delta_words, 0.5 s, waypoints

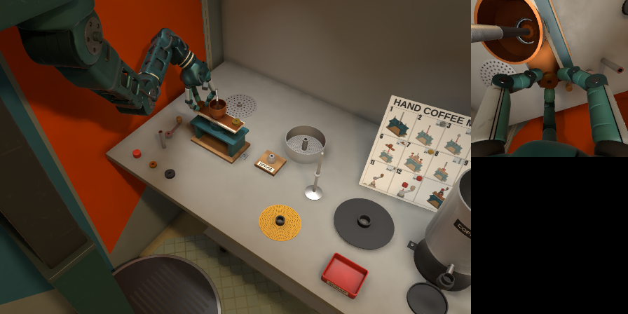R -135 871 1010, 9 99 -6, -99 9 6, 27, tips 0 -21 153, 19 11 152, -19 11 152. Base. Camera 1774, -2 75 66, 100 2 0

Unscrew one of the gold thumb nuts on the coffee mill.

R right 0 tipaway 0 close 22t500530482i465480475m534480474 B500500500
